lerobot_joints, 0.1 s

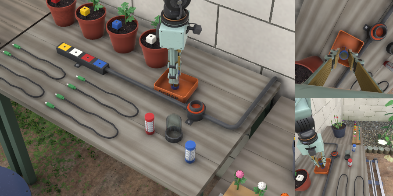R joints -48 53 93 0 35 -154, 592 635 69, 0 0 -100, 38 -92 0, 31. Torso joints 162. Camera 1289 -446 1254, -43 56 -71, 82 57 -4
{"j1.pos": -48.5, "j2.pos": 52.7, "j3.pos": 92.6, "j4.pos": 0.1, "j5.pos": 34.7, "j6.pos": -154.1, "grip.pos": 17, "t1.pos": 162.5}

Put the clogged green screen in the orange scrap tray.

{"j1.pos": -48.5, "j2.pos": 52.8, "j3.pos": 92.6, "j4.pos": 0.1, "j5.pos": 34.5, "j6.pos": -154.1, "grip.pos": 39, "t1.pos": 162.3}
